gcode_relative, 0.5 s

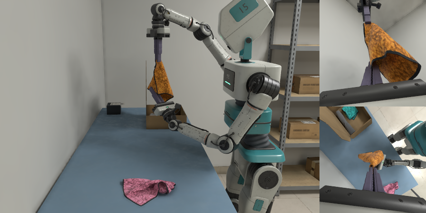R 501 -134 494, 0 0 -100, -72 69 0, 2. L 533 -168 325, 48 -60 64, -78 -63 0, 2. Base. Camera 527 1413 611, -2 -97 -24, -100 2 0

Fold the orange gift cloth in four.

T1 G91 G1 X0.8 Y2.0 Z-1.6 A0.0 B0.0 C3.1 S1.6
T2 G91 G1 X-0.9 Y6.8 Z-2.3 A1.0 B0.4 C-0.7 S0.0
